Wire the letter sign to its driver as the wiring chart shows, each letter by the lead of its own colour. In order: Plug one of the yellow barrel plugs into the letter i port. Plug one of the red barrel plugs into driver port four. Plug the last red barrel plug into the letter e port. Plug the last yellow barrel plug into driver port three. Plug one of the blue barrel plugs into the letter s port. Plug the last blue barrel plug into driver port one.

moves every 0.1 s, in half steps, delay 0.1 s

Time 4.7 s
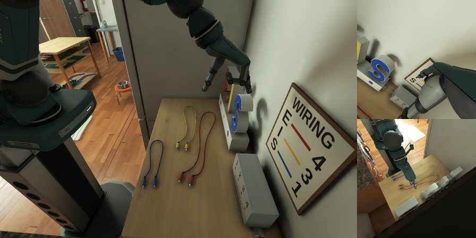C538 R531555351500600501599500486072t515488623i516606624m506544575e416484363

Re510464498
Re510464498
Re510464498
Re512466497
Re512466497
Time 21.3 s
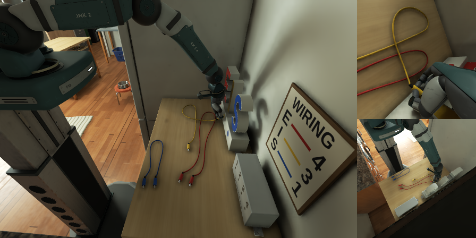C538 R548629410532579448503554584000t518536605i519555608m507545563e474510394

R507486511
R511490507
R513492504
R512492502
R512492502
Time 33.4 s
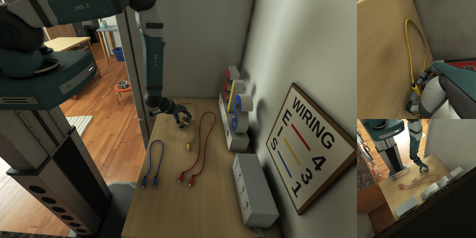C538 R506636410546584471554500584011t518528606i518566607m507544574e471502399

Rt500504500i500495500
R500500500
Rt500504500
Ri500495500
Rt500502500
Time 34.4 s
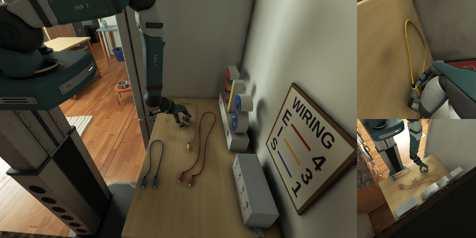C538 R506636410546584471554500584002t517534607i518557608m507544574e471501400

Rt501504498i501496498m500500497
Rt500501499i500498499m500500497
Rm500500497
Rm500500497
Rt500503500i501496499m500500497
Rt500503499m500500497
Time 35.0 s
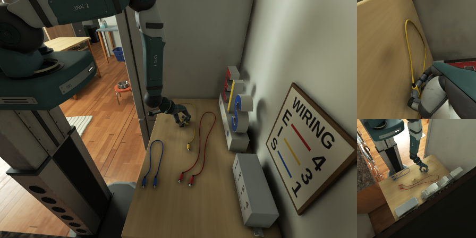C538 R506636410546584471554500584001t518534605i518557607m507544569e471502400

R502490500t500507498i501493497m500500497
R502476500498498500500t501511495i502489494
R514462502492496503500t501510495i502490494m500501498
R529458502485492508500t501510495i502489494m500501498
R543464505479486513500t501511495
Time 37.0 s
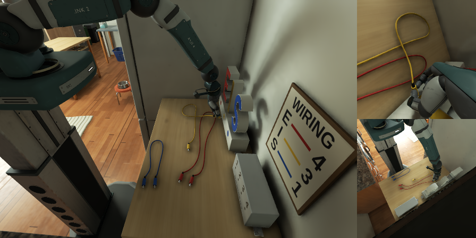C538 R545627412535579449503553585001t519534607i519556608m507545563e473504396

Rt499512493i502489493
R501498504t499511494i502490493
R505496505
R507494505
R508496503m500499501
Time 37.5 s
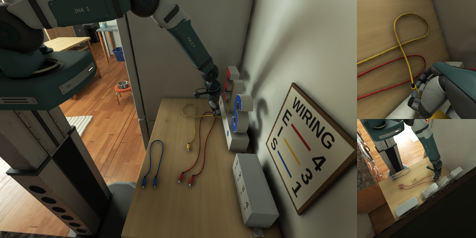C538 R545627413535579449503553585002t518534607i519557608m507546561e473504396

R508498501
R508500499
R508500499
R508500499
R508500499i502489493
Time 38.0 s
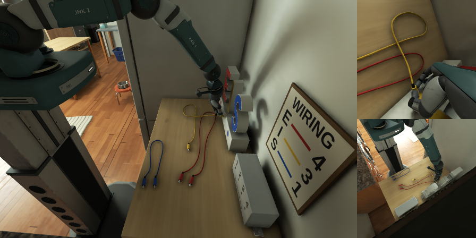C538 R548626413535579449503553585001t518534607i519556608m507545562e473506396

R506502497t501514492i502487491
R504504498t502516491i501485490
R504506498t502519489i499485489
R508502499t504521487i502482487
R510500499t504523485i504481486
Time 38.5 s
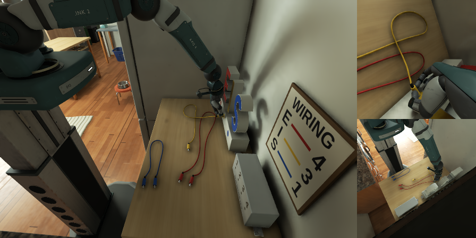C538 R548627412535579449503553584001t517534607i520556608m507545562e473507395

R510498499500500500500
Ri504480485
hold
hold
R510496499t502524484i505479484
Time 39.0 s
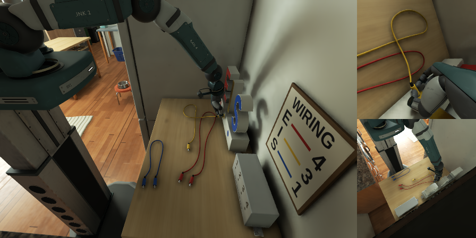C538 R549627412535579449503554584001t519535607i519556608m507545562e474508395

R514494500t502525482i505478482
R518494500
R522494497
hold
hold
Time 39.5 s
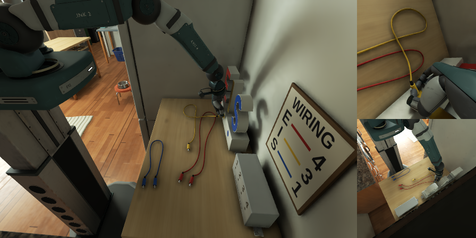C538 R550627413535579449503554584000t521535607i519556608m507545562e474509395

R508496499
R504496498500500498500
R500496498
R496496499500500500500
R496496499
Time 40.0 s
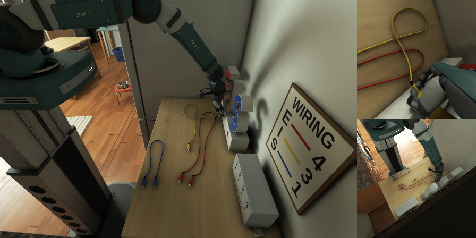C538 R550627412535578449502554584000t521536607i519556608m507545562e474509395

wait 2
Rt500513492i503487492
Rt500500499i500499500
Rt500498500i500502500
Rt500495500i500504499
Rt500491501i499510499m500499503
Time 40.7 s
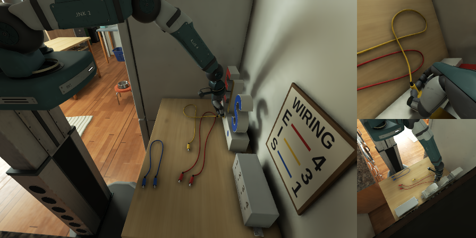C538 R550627412535578449502554584002t520534607i518558609m507545562e474508395

Rt498493501i499509499m500498507
Rt498497500i499505500m500499509
Rt498500499
Rt499501499i500499500m499501505
hold
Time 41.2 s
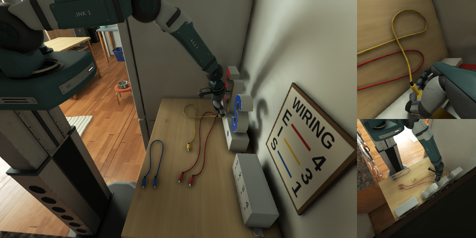C538 R550627412535578449502554584012t518527607i517567608m507543572e474508395

R491490505m500500502
R472470518502498500500
R460460519506506497500
R455462510510520497500
R456472490512530498500
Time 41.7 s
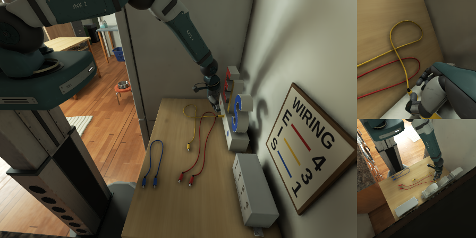C538 R545622415535579450504552585012t518528607i517566608m506543574e472500397

R462486469512534498500
R466496454512534496500
R467500448512534496500
R468500444512534498500
R470502441512534498500
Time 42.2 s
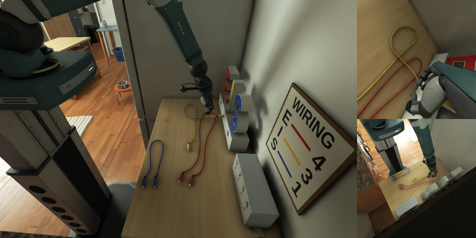C538 R534618407522584451532542585012t518528607i517566608m506543574e469488392

R470504441512534496500
R472504439512534496500
R472506437510532499500
R472504439510532497500
R472504439512534496500
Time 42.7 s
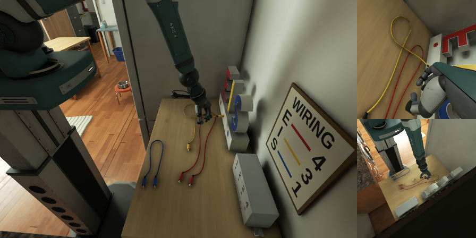C538 R524619389508589455561531573012t518528607i517566608m506543574e469483384

R472506439512534496500
R472506439510532497500
R472506439510534497500
R474506439511534494500
R474506441511534494500
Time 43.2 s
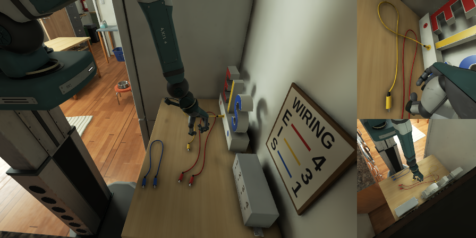C538 R516621374498594465583521552012t518528607i517566608m506543574e470481374

R472506441509532495500
R472506441509532495500
R472508441511534494500
R472508441511534494500
R472508441509532495500
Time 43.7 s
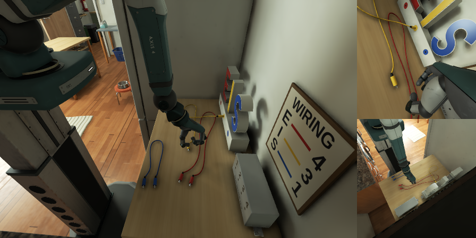C538 R508623359494597476596512524012t518528607i517566608m506543574e470481363

R472510441509532495500
R472512443509534493500
R472514443509534493500
R472516443509534493500
R472518443509532493500
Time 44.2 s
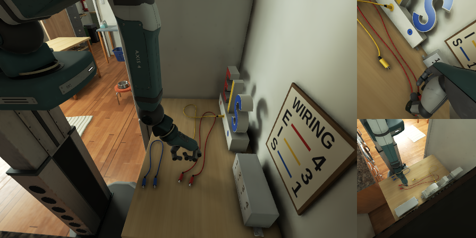C538 R501626344494599488600505494012t518528607i517566608m506543574e470484351

R473518445509532493500
R473516447509532491500
R479512460507524493500
R489506479
R495502495500502500500
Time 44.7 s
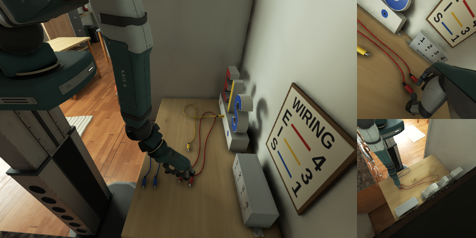C538 R495630333499600497595500469012t518528607i517566608m506543574e468489340

hold
hold
R509514507498496500500
R516528516498492500500
R514530514498494500500
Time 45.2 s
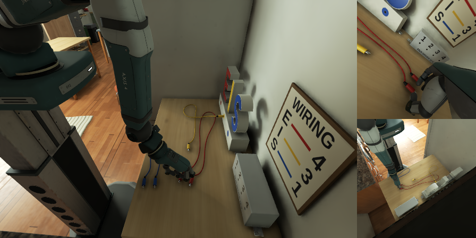C538 R495632333499600497595500469012t518528607i517566608m506543574e469491339

R505524507500496500500
R501512504
R500508502
hold
hold
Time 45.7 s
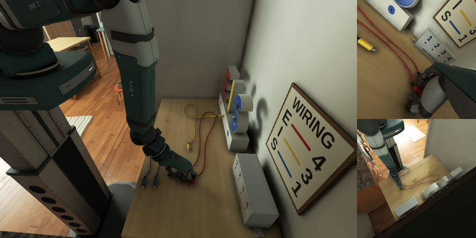C538 R497637335499600496596500472011t518528607i517565607m506543574e471496341

R500500500500500500500t500502500i500498501
Rt500505499i501495500
R500500500t500505500
Ri501495500
Ri500495500
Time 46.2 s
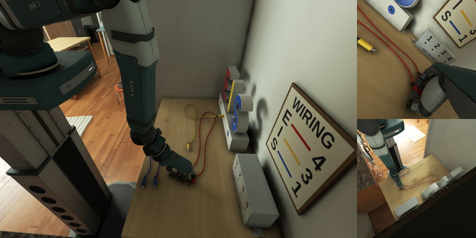C538 R497637335499600496596500472005t518532607i518561608m506543574e471496341

Rt500502500i500495500
Rt500502500i501495500
Rt500499499i500499499
Rt500502498i500498498m500500498
Rt501505497i501496497m500500497
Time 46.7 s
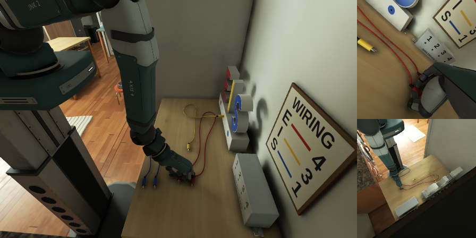C538 R497637335499600496596500472002t518533607i519557608m506543574e471496341

Rt501506497m500500497
R500500500494492501500t500506498i501494498m500500497
R502498500486480504500m500500497
R502498500482474504500m500500497
R500500500480474503500t501506497i501494497m500500497
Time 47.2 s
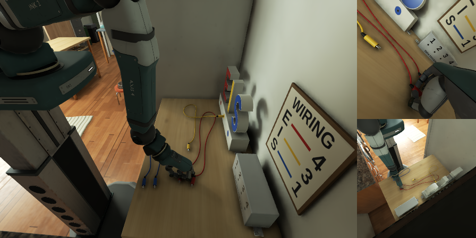C538 R498637334498599489598500481000t517534606i519556608m507544569e471496341

R500500502480474503500m500500497
R500500502480474503500
R500500502480474501500m500500497
R500500502480474499500
R498500500477476497500
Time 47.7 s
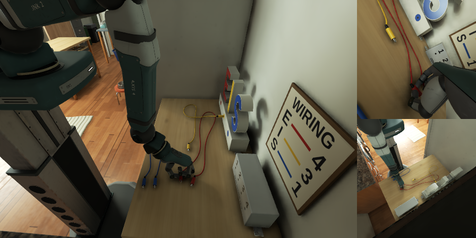C538 R498636334502595470600500507000t518535606i519556608m507544565e472497343

R498502500477476497500m500501499
R500502502477476497500
R500502502477476495500
R498502502477478493500
R498502500477480493500
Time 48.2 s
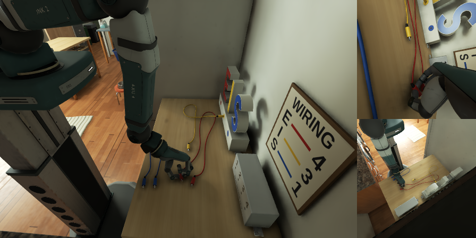C538 R498636334515587452596500529001t518535606i519556608m507544563e473500344

R500502500483486494500
hold
hold
R498502498487492496500
R498502500479484491500
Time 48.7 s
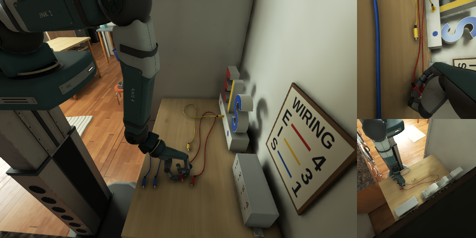C538 R499636334522581446593500537001t518535606i519556608m507544563e474503345

R500502500485490494500
hold
R500502500498500498500
hold
R500502500500500500500
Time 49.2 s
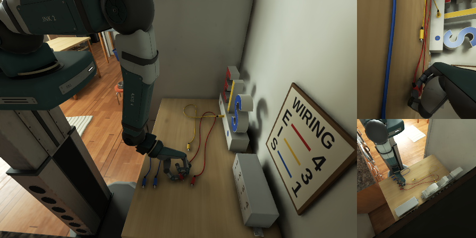C538 R499635333530574439590500544001t518535606i519556608m507544563e475507345

R500500500t501508497i502491495
R500488500t501514493i503485491m500500501
R502474498500500502500t502521488i504480486
R513464488493494509500
R523464477486488518500t503521487i505480485m500500499
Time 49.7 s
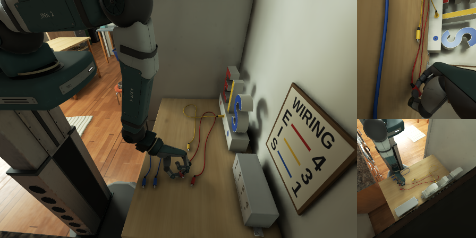C538 R499632333529574439589502545000t518535606i519555608m507544564e474504345

R529472472483484522500
R532480470483482524500
R534486469483482526500
R532490470485480526500
R530494470485478526500
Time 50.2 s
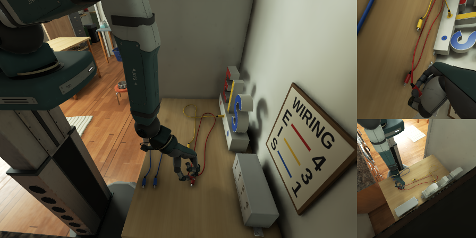C538 R506626326524570432579526555000t518536606i519556608m507544563e470491344

R532496470487478526500
R532498470487478524500
R532498468489476524500
R532500468489476526500
R532500470491476525500
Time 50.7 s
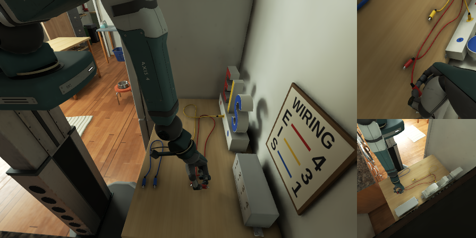C538 R516625316523566428554553566000t518536606i519556608m507544563e469488342

R530500470493474523500
R530502468493474523500
R530506468495474523500
R532506468495474523500
R534510467497472523500
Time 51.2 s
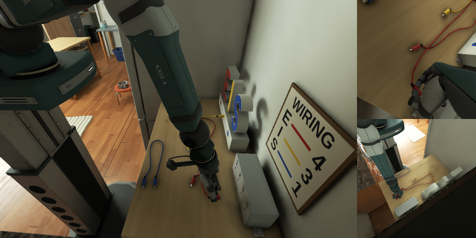C538 R525625308526566430523566571000t518536606i519556608m507544563e469492339

R536512467499474520500
R539508477500482514500
R539504487501492506500t502520488i505479484m500501500
R524500495
hold
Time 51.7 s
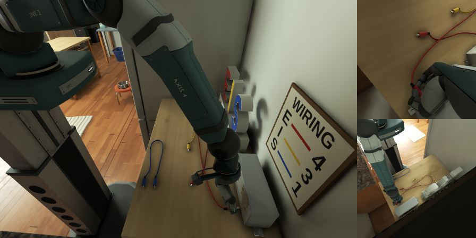C538 R535628302528569434502569573000t518536606i519556608m507545563e471502337

hold
hold
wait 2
R500502500
R504504498
R505506495
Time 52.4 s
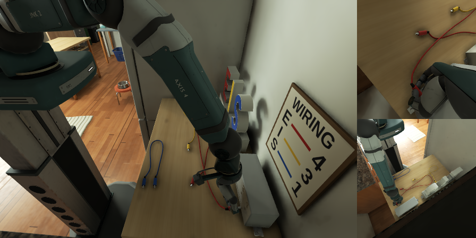C538 R535628302528569433503569572000t518536606i519556608m507545563e471503337

R507504495
R510502497
R510502497
R510500499
R508500499
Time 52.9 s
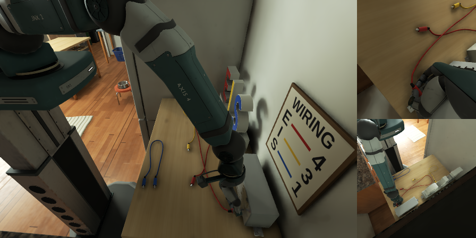C538 R538629301528569433503569572000t518536606i519556608m507545563e472505337

R506498499
R506496501
R504496503
R504494503
R507492505500498500500t503520489i505479483
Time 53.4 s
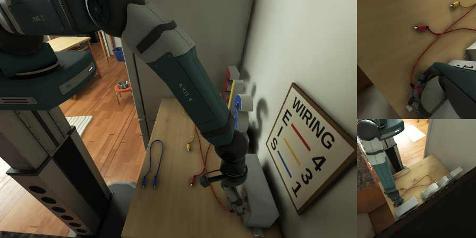C538 R539628301528569434502569573000t518536605i519555608m507545563e472506337

R508492503
R510494501
R510496501
hold
hold
